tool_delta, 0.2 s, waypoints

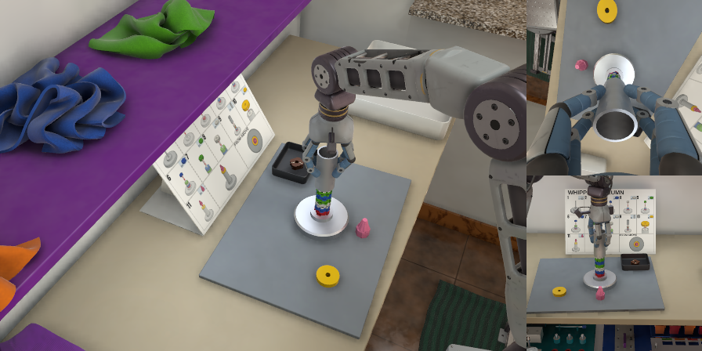R 139 784 815, 0 100 -1, -100 0 7, 24, tips 19 -19 146, 18 21 147, -18 23 146, -18 -21 147. Base. Camera 1821, 0 71 71, 100 1 0

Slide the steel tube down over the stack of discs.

R500500507500500494485t499511496i503486496m503483494r503515495 B500500500
